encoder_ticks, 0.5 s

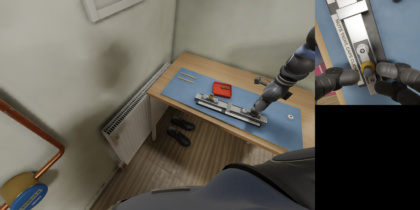R joints 17 118 -34 137 -60 7 -169, 384 -577 83, 0 0 -100, 44 -90 0, 22, tips 0 -23 158, 15 22 159, -15 22 159. Torso joints 536. Base. Camera 138 -16 606, 60 -17 -78, -26 -96 1
2238,3389,1659,3608,1368,2130,125,22,0,-23,158,15,22,159,-15,22,159,536,0,0,2048

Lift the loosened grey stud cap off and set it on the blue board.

2238,3389,1660,3608,1368,2130,125,7,0,-17,159,15,13,160,-15,13,160,536,0,0,2048
